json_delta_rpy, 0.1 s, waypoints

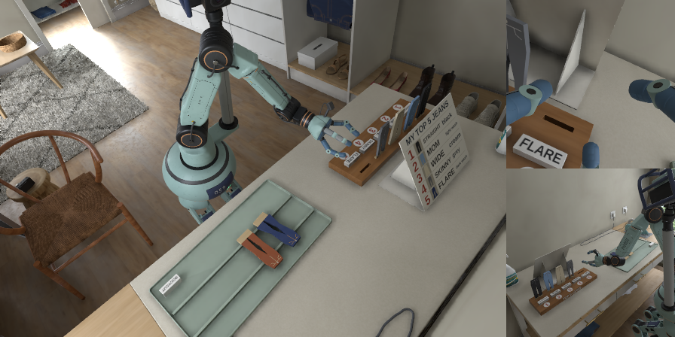R 455 313 150, 95 17 -28, 13 -98 -18, 79, tips 0 -48 147, 41 24 147, -41 24 147. Base. Camera 928 -404 1001, -56 37 -74, 67 72 -15

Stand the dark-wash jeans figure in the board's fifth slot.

{"arm": {"position": {"x": 1.5, "y": -51.1, "z": -5.4}, "rotation": {"roll": 5.4, "pitch": 7.4, "yaw": -0.8}, "thumb": {"thumb_x": 0.0, "thumb_y": -0.2, "thumb_z": 0.0}, "index": {"index_x": 0.8, "index_y": 0.1, "index_z": 0.0}, "middle": {"middle_x": -0.1, "middle_y": 0.0, "middle_z": 0.2}}, "base": {"forward": -0.1, "left": -0.5, "turn_left": 0.0}}
